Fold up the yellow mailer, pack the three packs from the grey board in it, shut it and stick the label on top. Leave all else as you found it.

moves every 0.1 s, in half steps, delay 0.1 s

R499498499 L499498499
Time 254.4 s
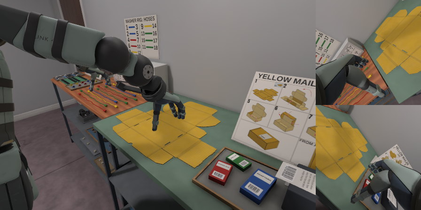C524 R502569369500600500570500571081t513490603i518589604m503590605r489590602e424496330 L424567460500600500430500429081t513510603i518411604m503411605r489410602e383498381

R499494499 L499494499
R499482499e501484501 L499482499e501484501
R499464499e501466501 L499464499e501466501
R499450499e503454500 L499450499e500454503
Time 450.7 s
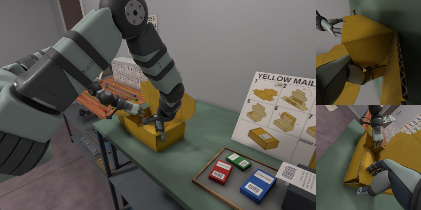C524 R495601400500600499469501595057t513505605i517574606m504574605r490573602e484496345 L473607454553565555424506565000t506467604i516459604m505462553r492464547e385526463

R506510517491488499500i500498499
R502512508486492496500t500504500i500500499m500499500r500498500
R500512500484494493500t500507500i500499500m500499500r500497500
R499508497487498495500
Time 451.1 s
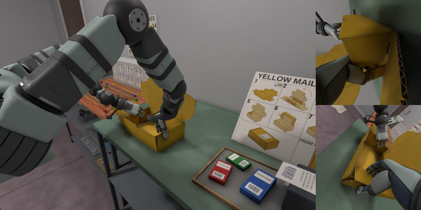C524 R497604403503599490462510592050t513509605i517573605m504571605r490571602e482499351 L474607454553565555424506565000t506467604i516459604m505462553r492464547e384525463

Rr500499500
hold
Rt501507499i500496499m500496499
Rt500506500i500496500 L499500497501500498500i500511495
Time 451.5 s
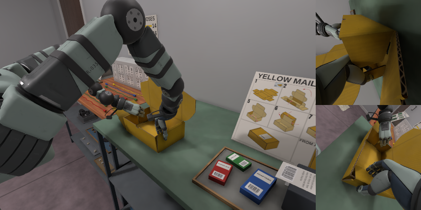C524 R497604403504599487462513591048t512511605i517572606m503571605r490571602e482499352 L474607454553565555424506565000t506467604i516459604m505462553r492464547e384525463

Rt500504500 L498500499504500498500
Rm500496500 L498502499505500496500
Rt500502500i500501500 L498502496505500496500i497510495
Rt501501500m500497501 L498502496505500496500
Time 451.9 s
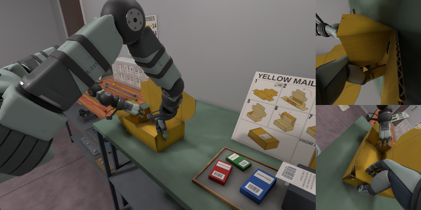C524 R497604403504599487462513591043t512513605i517568606m504569605r490570602e482499352 L474607455554562556424507565000t507467604i521459604m505462553r492464547e384526463

Rm500498500
Rt501500500m500499500
Ri500501500
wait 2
L497502498503502499500
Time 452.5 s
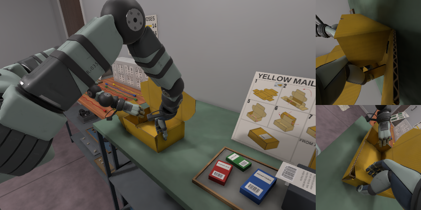C524 R497604403504599487462513591045t513512605i517570605m504568605r490570602e482499352 L474607455555561557424507565000t507467604i521459604m505462553r492464547e384527463

L497502498504502498500t504482493
L498504496505500496500
L498504496505500496500
hold
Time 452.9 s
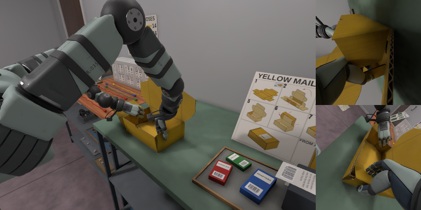C524 R497604403504599487462513591045t513512605i517570605m504569605r490570602e482499352 L474607455557558559424508565000t507467604i521459604m505462553r492464547e384528463

hold
R501500498501498498500
R512506500506490494500t500507499i500497500m500497500r500499500
R524512503511480490500 Lt505482493i496510495
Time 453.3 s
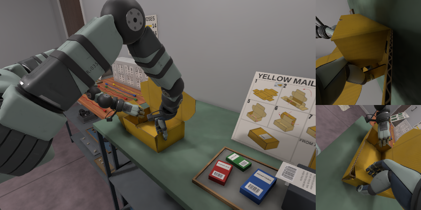C524 R497604403505599488461513591045t513512605i517570605m504568605r490570602e482499352 L474607455557558559425508565000t508467604i521459604m505462553r492464547e384529464

R528514503514476488500
R527514502516476489500r500499500
R523512500520480491500
R522510499521484492500t500504500i500496500m500495500
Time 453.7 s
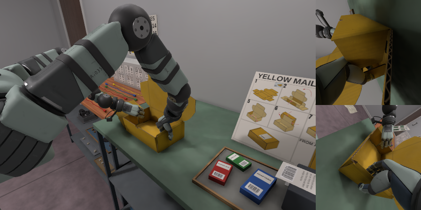C524 R502607405513599500447507584037t513518604i517567605m504567605r490569602e485503352 L474607455557558559425508565000t508467604i521459604m505462553r492464547e384529464

R514506499515490495500r500499500
Rm500495499
Rt500503499i500496499m500494499
R498498499500500500500t500503499i500496499r500499500 L498498499500500500500
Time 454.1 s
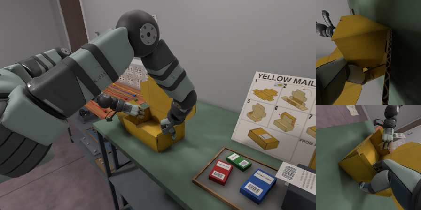C524 R505608405516598510442501581030t513522604i517564605m504565605r490568602e489506350 L474607454557557559425508565000t508467604i521459604m505462553r492464547e384529464

Lt506482492i496511494
Ri500497500m499496499
Rt500501500m499496499
Rr500499500
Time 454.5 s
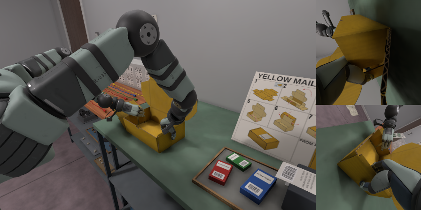C524 R505608405516598510442501581025t513524603i517562605m503562605r490567602e488506350 L474607454557558558425508565000t507466604i515458604m505462552r492464547e384529464

R499500497i500497500
Rt500501500m500496499
R501500498505498499500t500503500r500499500
R507502500516492496500t500504499i500496499m501495499 Lt506482493i502512495
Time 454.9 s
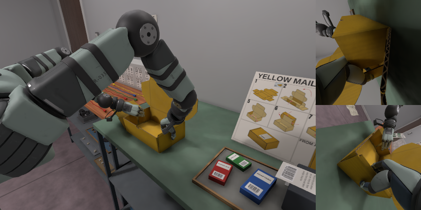C524 R505608405516598510442501581024t513525603i517561605m503561605r490567602e488506350 L474607454557558558425508565000t507467603i515458604m505462552r492464547e384529464

R511506502526486495500t500505499i500496499r500499500
R513510501531486495500t500506499i500495499m500495499r500499500
R512512500531488495500t501507498i500495499r500498500 L501500498
R509514501531490495500t501508498i500495499m500495499
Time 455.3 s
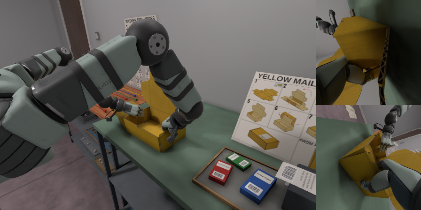C524 R507609407518594530435489575019t513527603i517559605m503559605r490565602e493510347 L474607454557558559425508565000t507467604i515458604m505462552r492464547e384529464

R506514501525492496500t501508498i500494499m500495499r500498500 Lt505482493
Rt501509498i500494499m500495499r500498500
R502504501t501509497i500494499m500495499r500498500
Rt501511497i500493499m500495499r500498500
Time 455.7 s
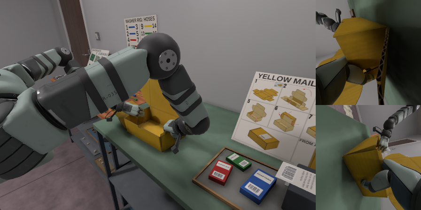C524 R508610407518588543431480570015t513529603i518557604m503557604r490563602e498517343 L474607454557558559425508565000t507467604i515459604m505462552r492464547e384529464

R499500502t502512496i499492498m500494499r500498500
Rt502513496i499492498r500497500
Rt502515494i499491497m500493498
R497498501 Lt504482493
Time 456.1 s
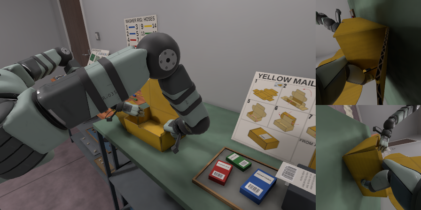C524 R509610407518589543431480570013t513530603i517555604m503555605r490560602e498516343 L474607454557558559425508565000t507468604i515459604m505462552r492464547e384529464

Rt503517493i500490497m500493497r500497499
hold
R497498501t503519492i500490497m501492497r500497500
hold
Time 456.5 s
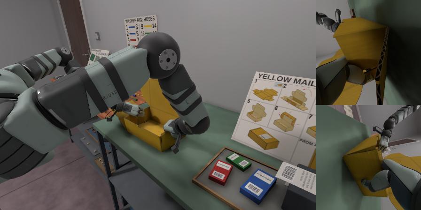C524 R509610407518589543431480570011t513531602i517554604m503555604r490557601e498516343 L474607454557558559425508565000t506468604i515459604m505462552r492464547e384529464

Rt503521491i500489497m501491498r500498500
R497496501t503522490i500488496m500491497r500497500
R497494501t504523489i499487496
R497492501t504524488i499487495m500490496r500497499 Lt503482493
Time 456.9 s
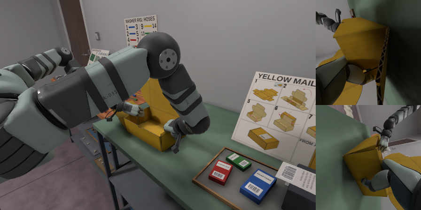C524 R509610407518589543431480570009t513532602i518553604m504553605r490555602e498516343 L474607454557558559425508565000t506468604i515459604m505462552r492464547e384529464

Rt504524488i499486495m500489496r500496499
R496492502t504524488r500496499
Rt504525487i499487495m500490496
Rt505526486r500496499
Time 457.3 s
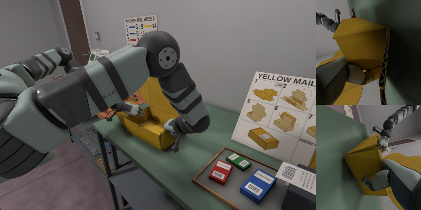C524 R509609407518589542431481570004t513534602i517550604m503551605r490554602e498515343 L474607455557558559424508565000t506468604i515459604m505462552r492464547e384529464

R496496500t505527485i499486494m501489495
hold
Rt506528483i500485493r500495499
hold
Rt506529481i500484493m501488494
R497500501t506530481r501494498
R497504501t507531480i501483492m501487494 Lt502481493
R497508501
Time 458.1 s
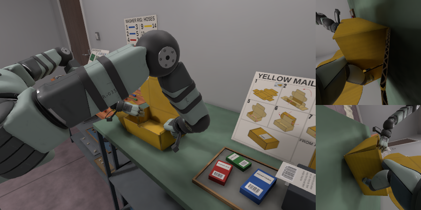C524 R509610407518589542431481570003t512535602i515550604m503551605r489553602e498515343 L474607454557558559424508565000t506468604i515459604m505462552r492464547e384529464

R496510502t507532478i500482491
R497514501
R497518501t506533477r500494498
R499522502m500486493
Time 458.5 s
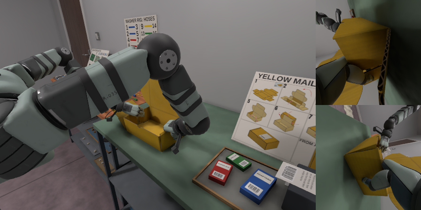C524 R509611407518588543431480570003t513535602i517550604m504551605r490553602e498517343 L474607454557558559424508565000t505468604i515459604m505462552r492464547e384529464

R499528502
R500530500t507533477i501480490m500487494
R500532500
R502534501
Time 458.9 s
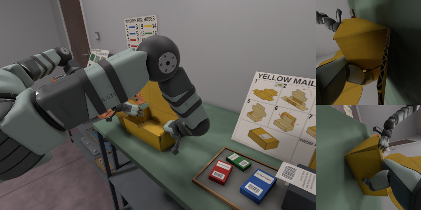C524 R508611407518588544431479569003t512535602i516549604m503551605r489553602e499518343 L473607454557558559424508565000t505468604i515459604m505462552r492464547e384529464

hold
hold
R500534500t506529482i498484492m501489495r501495499
Rt505523488i498488495m501491496r500496499
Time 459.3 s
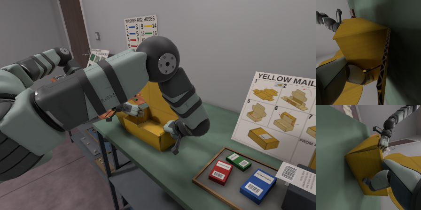C524 R508611407518588544431479570003t512535602i518549604m503551605r490553602e499518343 L473607454557558559424508565000t505468604i515459604m505462552r492464547e385529463

R500536500t503516493i499492497m501494497r500497499
Rt503512495i501494498m500495498r500498499
Rt503510497i501496499m500496499
Rt503509498i501497499r500499500
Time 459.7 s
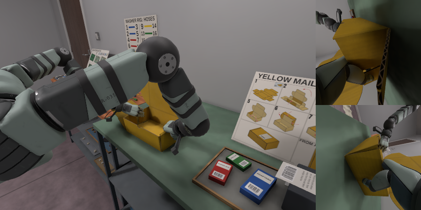C524 R508612407517588543431479570004t511533602i517549604m503551604r489553602e499519343 L473607454557558559424508565000t505468604i515459604m505462552r492464547e385529463

R501536498t503508498i500498500m500497499
Rt503508498i500499500
R501536498t503507498m500498499
hold
Rt503507498
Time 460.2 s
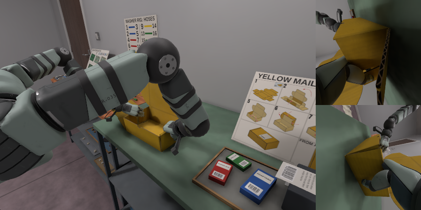C524 R508612408517589543431479570006t511531603i518549604m503550604r489553602e499519343 L473607454557558559425508565000t505468604i515459604m505462552r492464547e384529464

hold
Ri500500499
Rt503506499
Rt503506498
hold
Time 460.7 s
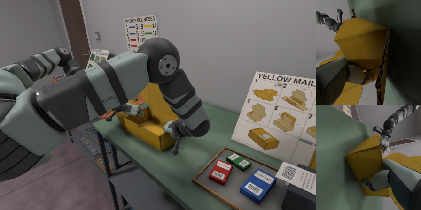C524 R508612408516589543431479570006t511531603i518550603m503550604r489553602e499519343 L473607454557558559424508565000t505468604i515459604m505462552r492464547e384529464

R502538497i500500501
hold
Rm500499500
Rt502507498i500499500m500498500
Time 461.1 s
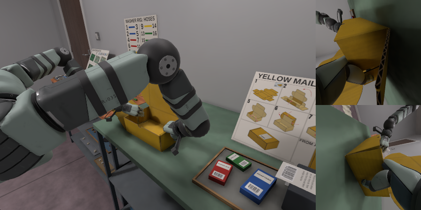C524 R508612408516589543431479569007t511531603i518550604m503550604r489552602e499519343 L473607454557558559424508565000t505468604i515459604m505462552r492464547e384529464

Rt504519492i500492497m500495498r501497499
R502536497t506532481i499484492m501490495r501495499
Rt508537476i499481490m501488494r501494498
Rt508537476
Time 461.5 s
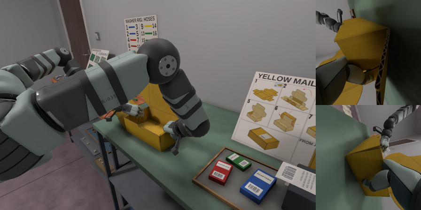C524 R508612408516589543431479570003t511532602i517548603m504549604r490551602e499519343 L473607454557558559425508565000t505468604i515459604m505462552r492464547e384529464

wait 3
L502500501t501487495i501507497
L502498501t500497499i500502499
L502496501t500501500i500499500
L500490500
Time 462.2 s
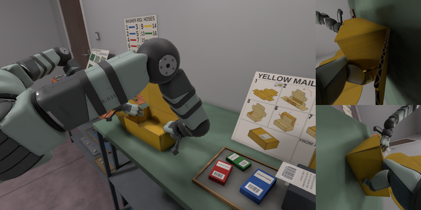C524 R508612408516589543431479570003t511533603i517548603m504549604r490551602e499519343 L473606454557558559425508565000t505469604i515459604m505462552r492464547e384529463

L498460496t500501500i500499500
L493428491497500501500i500499500
L490424489489496503500t500503500i500496500
L489442491479490508500t503506500i499491501m500501502r500501503
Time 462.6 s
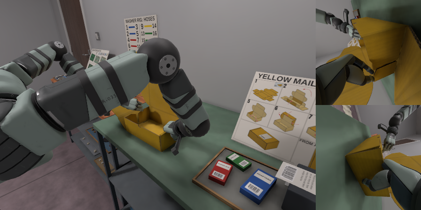C524 R508612408517589543431479570003t511533603i517548603m504549604r490552602e499519343 L472596453557558558425509565000t505471604i515457604m505462553r492464547e381522463

L490454494472486511500t505509500i498487501m500501506r500501504
L491458495470484512500t505508500i498488501m500501504r500500505
L488462497467484513500t504505500r500501505
L487466499467484513500t503502500m500501503r500501504e472470488
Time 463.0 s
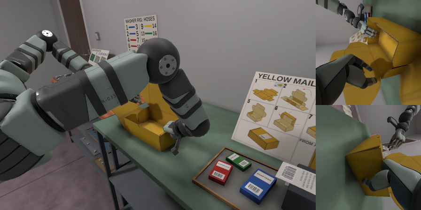C524 R508612408517589543431479570003t511533603i517548603m504549604r490552602e499519343 L469587451547573550418515555013t510479604i513444605m505463557r492465551e375511460

L486470501468484511500r500501503e473476491
L487474502468486511500i500499500m500501503
L486478503468486511500m500500502
L485480505468484511500
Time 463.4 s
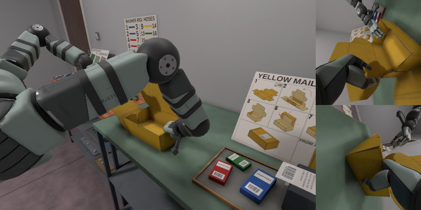C524 R508612408517589543431479570003t511533603i517548603m504549604r490552602e499519343 L465580451534588534410520540015t512480604i513441605m505465561r492466555e369504457

L483484509468484511500m500499501
L482488510467486513500m500499501
L481492512467486513500
L484496511471486510500
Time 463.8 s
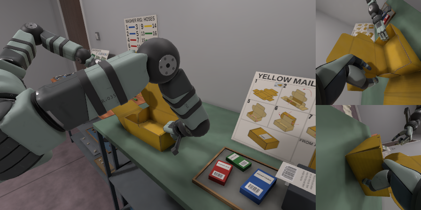C524 R508612408517589543431479570003t511533603i517548603m504549604r490552602e499519343 L461578451525595518406520527015t512480604i513441605m505464562r492466555e365503456

L490498508482490508500
hold
hold
hold
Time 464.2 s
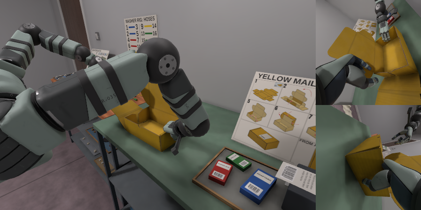C524 R508612408517589543431479570003t511533603i517548603m504549604r490552602e499519343 L458577452520598508403518519015t512480604i513441605m506464562r492466555e363503456

hold
hold
L503504502
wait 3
Lt500501500i500499500m500500501
Lt500507501i500491501m499499508r500501504
Lt500518502i501481502m498489529r499500521
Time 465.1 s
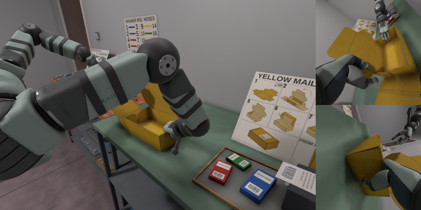C524 R508612408517589543431479570003t511533603i517548603m504549604r490552602e499519343 L459577453520598508404518519018t512482605i513439606m505464564r492466556e363503456

Lt500525500i502477500m497463541r498478542
Lt501523497i504480497m498451533r497454543
Li504488497m500462515r499445525
Lm501479501r500466506
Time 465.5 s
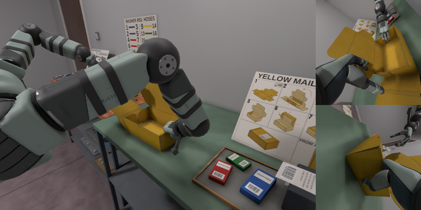C524 R508612408517589543431479570003t511533603i517548603m504549604r490552602e499519343 L459577453520598508404518519072t513506604i515416606m503425606r490438602e363503456

Lm501490499r500483498
Lt500501500r500493498
hold
hold
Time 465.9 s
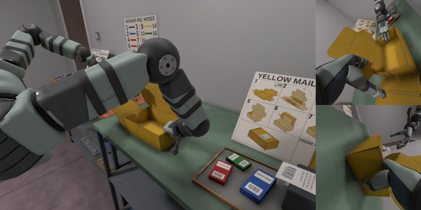C524 R508612408517589543431479570003t511533603i517548603m504549604r490552602e499519343 L459577453520598508404518519081t513511603i517412604m504411605r490410602e363503456

hold
L485502510486494501500t500494501i500502500m500503500r500503500
L465504519471486501500t500490501i500505501m500506500r500506500
L457506526465482500500t500488501i500508501m500509500r500509500
L458508524463482499500t500488500i500508499m500511500r500510500
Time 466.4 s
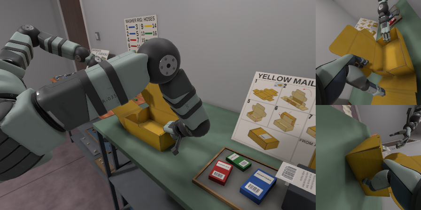C524 R508612408517589543431479570003t511533603i517548603m504549604r490552602e499519343 L454578454519598497403520510074t513503604i517418606m504415605r490414602e356507458

L461510523462482501500t500495500m500511500r500511500
L462512524464482502500t499495500i501503498m500505500r500506500
L464516525464480502500m500505500r500505500
L466518526464480502500t500497500i500504500r500503500
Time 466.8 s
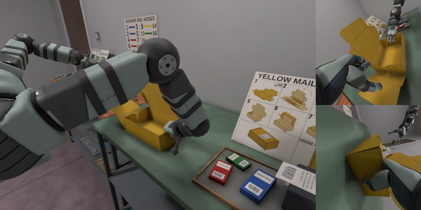C524 R508612408517589543431479570003t511533603i517548603m504549604r490552602e499519343 L445580458521594474402520492057t513495605i518425605m504425605r490425602e345515459

L467518529464482502500t500495500i500503500m500501500
L468518527464482502500t501484499i500509500m500503500
L469520528464482502500t500501500i500502500m500501500
L471522529465482500500t500504500
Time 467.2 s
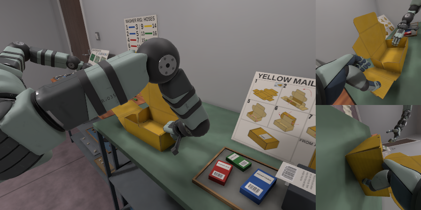C524 R508612408517589543431479570003t511533603i517548603m504549604r490552602e499519343 L439582463525586456404516477047t513488605i518429605m504428605r490428602e340521459

L472524532465482496500
L471526534467482492500
L471532534468480488500i500499500
L472536532468480488500
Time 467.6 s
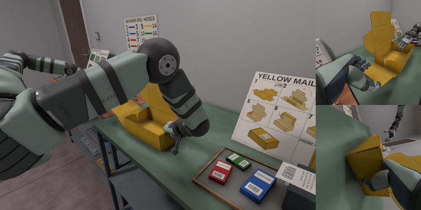C524 R508612408517589543431479570003t511533603i517548603m504549604r490552602e499519343 L431587469536570438409510459050t513492605i518430605m504429605r490428602e333532458

L476542528468480488500
L486548520469482486500
L501562503471484485500
L516570484474486485500
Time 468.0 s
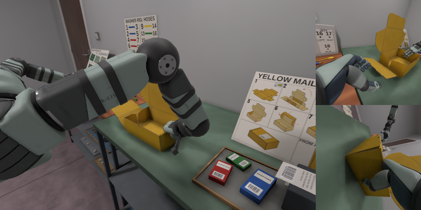C524 R508612408517589543431479570003t511533603i517548603m504549604r490552602e499519343 L427596474551551430417508445051t513492605i518429605m504429605r490428602e334539459

L532552466483492490500
L543524456495496497500
L546492453510498503500
L542474457518500509500
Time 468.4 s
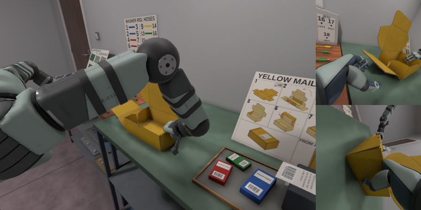C524 R508612408517589543431479570003t511533603i517548603m504549604r490552602e499519343 L433604468557541428420507441051t513492605i518429605m504429605r490428602e341542462

L535456460528500512500
L531448460535500516500e475460487
L531452460537500515500e483458490
L531462460537500515500
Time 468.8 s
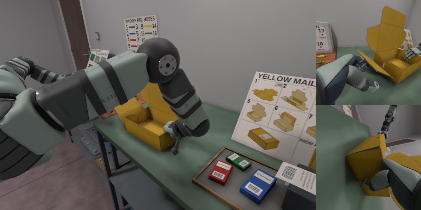C524 R508612408517589543431479570003t511533603i517548603m504549604r490552602e499519343 L440596460553557438420512442051t513492605i518429605m504429605r490428602e337536461

L532472461537498515500
L532474461538496514500
L533482459538494514500
L534488458537494513500
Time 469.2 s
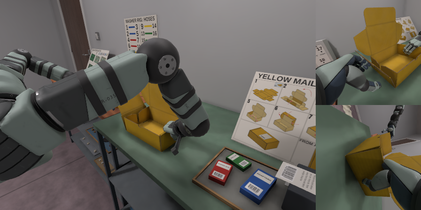C524 R508612408517589543431479570003t511533603i517548603m504549604r490552602e499519343 L446590452547577457419519445051t513492605i518429605m504429605r490428602e340527461

L534492458536494514500
L534496458535492516500
L534498458536490514500
L532504458536488514500
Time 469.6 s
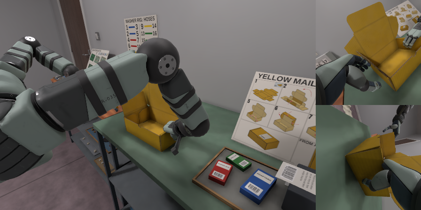C524 R508612408517589543431479570003t511533603i517548603m504549604r490552602e499519343 L452588443539591485420526446051t513492605i517429605m504429605r490428602e363510460

L525514459536490514500e665426438
L521522461532490512500e676448419
L515518471522494506500e630476433
Li501502500e561492464
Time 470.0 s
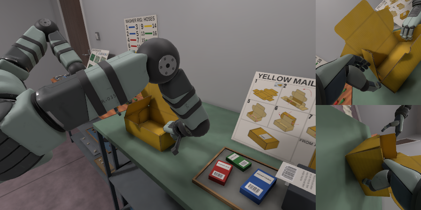C524 R508612408517589543431479570003t511533603i517548603m504549604r490552602e499519343 L456591437532594508421531447052t513492605i517427605m504429605r490428602e389499450

hold
Li502503500
L502504501
L504506500501500503500t500502500i501502500m500499500r500499500
